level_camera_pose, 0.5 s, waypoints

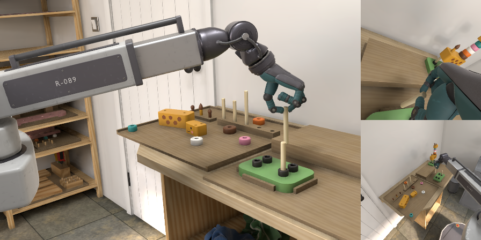R 242 290 1004, 0 100 1, 100 0 4, 0, tips 18 36 104, 19 58 104, 7 33 70, -8 29 64, -17 31 57. Base. Camera 447, -2 27 96, 100 6 0
R560573501500600501600500504000t500500500i500500500m500500500r500500500l500500500 B500500500

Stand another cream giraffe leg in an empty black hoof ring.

R561577485500600500600500499000t500503497i501495498r500500499l500500501
